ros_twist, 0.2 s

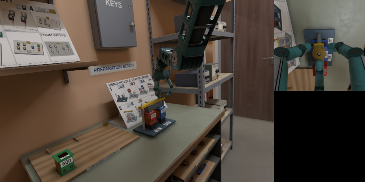R 479 -381 991, 0 0 -100, -81 58 0, 42, tips 0 -29 152, 25 15 153, -26 15 153. Base. Camera 30 383 1203, 63 -75 -20, -78 -62 -11

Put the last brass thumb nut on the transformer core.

twist: {linear: {x: -0.002, y: 0.003, z: 0.051}, angular: {x: -0.36, y: -0.37, z: 0.00}}
gripper: {position: 0.042}
thumb: {thumb_x: 0.000, thumb_y: 0.000, thumb_z: 0.000}
index: {index_x: 0.000, index_y: 0.000, index_z: 0.000}
middle: {middle_x: 0.000, middle_y: 0.000, middle_z: 0.000}
cmd_vel: {linear: {x: 0.000, y: 0.000}, angular: {z: 0.00}}
